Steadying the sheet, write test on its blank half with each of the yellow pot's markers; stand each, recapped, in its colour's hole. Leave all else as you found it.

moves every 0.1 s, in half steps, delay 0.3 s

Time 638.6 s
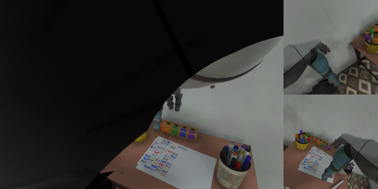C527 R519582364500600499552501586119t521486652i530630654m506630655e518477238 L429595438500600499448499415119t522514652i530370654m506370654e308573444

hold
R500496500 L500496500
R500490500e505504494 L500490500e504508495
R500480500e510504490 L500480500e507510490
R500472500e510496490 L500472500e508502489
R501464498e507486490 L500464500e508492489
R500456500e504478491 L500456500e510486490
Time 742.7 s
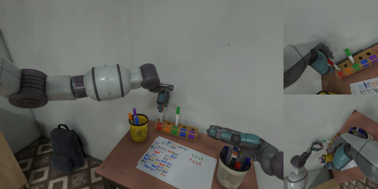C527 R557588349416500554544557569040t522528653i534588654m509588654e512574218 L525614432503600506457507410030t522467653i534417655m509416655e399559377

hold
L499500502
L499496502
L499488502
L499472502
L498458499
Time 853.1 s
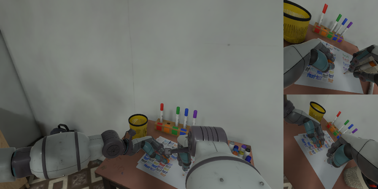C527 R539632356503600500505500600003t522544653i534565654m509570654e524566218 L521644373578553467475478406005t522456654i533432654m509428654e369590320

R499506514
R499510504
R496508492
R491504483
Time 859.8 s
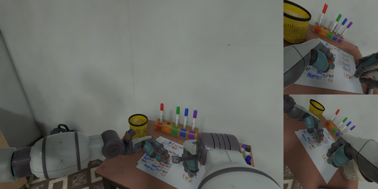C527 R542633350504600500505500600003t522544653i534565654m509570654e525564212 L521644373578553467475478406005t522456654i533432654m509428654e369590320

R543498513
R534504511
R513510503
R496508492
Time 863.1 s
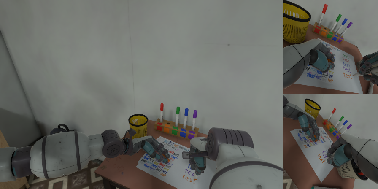C527 R549629350501600500506500600003t522544653i534565654m509570654e529561213 L521644373578553467475478406003t523454653i534433654m509427655e369590320

R510464510500516533500 L497474500492500497500
R508468509499518534500 L494470501489500494500
R509466512500518533500 L498460503489500492500
R508468509500518533500 L496458502488500493500
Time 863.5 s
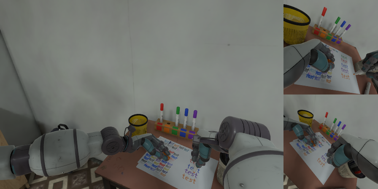C527 R549621352483598501516502599003t522544653i534565654m509570654e530560215 L521640373579552466475477406004t523454653i534433654m509427655e368590321

R505470506500518533500 L494460501488502493500
R506472505500518533500 L496460502488502493500
R506474505500518533500 L495460504488500493500t500488497
R505474506500518533500 L495460504488500493500
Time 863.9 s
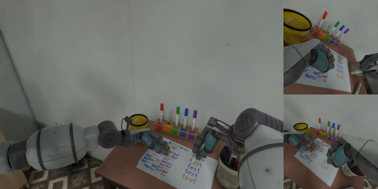C527 R550614354459591505527508596003t522544653i534565654m509570654e531560218 L520631373581545462474470408004t523454653i534433654m509427655e364590324

R504474505500518533500 L496460502488502493500
R502474504500518533500 L496460502489502492500e486492525
R500478503500516533500 L496462502488500493500e484492521
R498480503501516531500 L496462502488500493500e487494517
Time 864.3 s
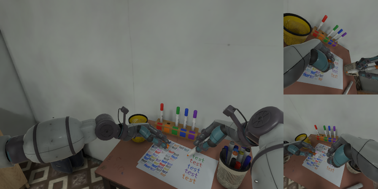C527 R550608355440579511537515592003t522544653i534565654m509570654e531560220 L519622374583537458472463411004t523454653i534433654m509427655e361589327

R498480503501518531500 L496458502488502493500
R497480500500518533500 L494460501488502493500
R496478502500518533500 L496458502489500492500
R493482502500518533500 L496460502489500492500
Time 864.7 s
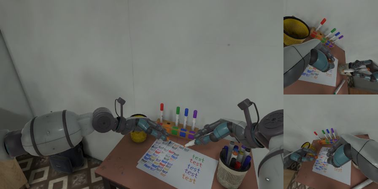C527 R549602357425562520544525586003t522544653i534565654m509570654e529562220 L519613374585529455469457415004t523454653i534433654m509427655e359587331

R492482501502518534500 L496460502488502493500
R489480502502518534500 L496460502488502493500
R487480500500518533500 L495460504488500493500
R486482502500516533500 L496460502488500493500
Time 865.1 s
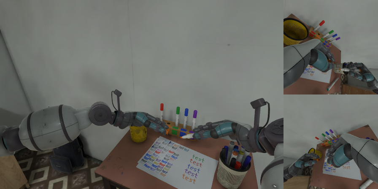C527 R548597357415543531547536580003t522544653i534565654m509570654e526564220 L518604374586520453467452419004t523454653i534433654m509427655e356587333

R487482500500516533500 L496458502488500493500
R484484501501516531500 L497462500489500492500
R486484502501516528500 L497466500490502493500
R489488502500512523500 L499474502491502496500
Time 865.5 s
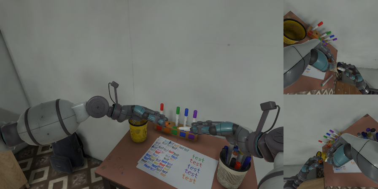C527 R545591358412521542547548574003t522544653i534565654m509570654e522568217 L517595375587511451464447423004t523454653i534433654m509427655e355586335

R493492500501508516500 L498482503494500495500
R497496500 L499492502
R499498502500502503500 L500498500500500500500
hold
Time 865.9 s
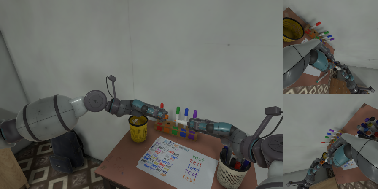C527 R543587359414505551545556570003t522544653i534565654m509570654e517571215 L516588375587504450461443428004t523454653i534433654m509427655e354585337

R498502499
R497502500
R486500509502500501500
R474500518
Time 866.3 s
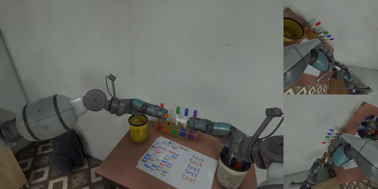C527 R542587359415503552544557569003t522544653i534565654m509570654e516571214 L516587375587503451461443428004t523454653i534433654m509427655e354585337

R473502519500502503500
R479500514
R483500509
R486500509
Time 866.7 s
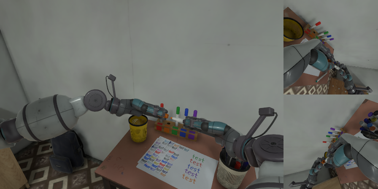C527 R539587361415502552544557569003t522544653i534565654m509570654e514572215 L516587375587503451461443428004t523454653i534433654m509427655e354585337

R486500509
R486500509
R491500506
hold
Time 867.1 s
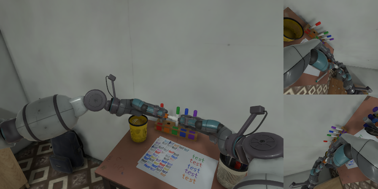C527 R535587364415501553544558569003t522544653i534565654m509570654e513573216 L516587375587503451461443428004t523454653i534433654m509427655e354585337

R500500500
hold
Rt499516495 Lt500487496
R494500505t499517494i498495498m499488494
R488500509
R486500509
